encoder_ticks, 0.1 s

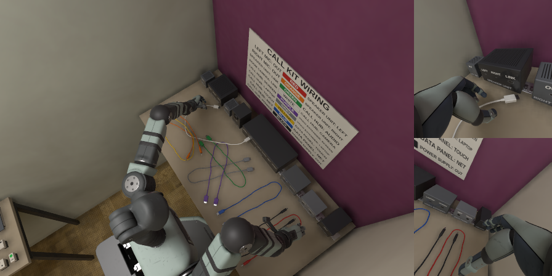R joints 143 -14 -15 129 -17 23 26, 484 -214 208, 8 20 -98, 94 -34 0, 81, tips 13 -10 103, 18 89 104, 3 90 105, -11 90 102. L joints 104 43 -8 68 -9 14 32, 561 571 66, 45 -22 -86, -44 -90 0, 18, tips 12 -18 104, 13 -61 105, 5 -37 62, -9 -33 55. Torso joints 812. Base. Camera 222 -199 1411, 16 39 -91, 84 -54 -9
3679,1892,1875,3516,1853,2310,2338,81,13,-10,103,18,89,104,3,90,105,-11,90,102,3229,2535,1954,2827,1940,2208,2407,18,12,-18,104,13,-61,105,5,-37,62,-9,-33,55,812,0,0,2048

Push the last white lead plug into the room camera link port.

3679,1892,1876,3516,1853,2310,2339,81,13,-10,103,18,89,104,3,90,105,-11,90,102,3215,2533,1960,2809,1936,2199,2409,18,12,-18,104,13,-60,105,5,-37,62,-9,-33,55,812,0,0,2048
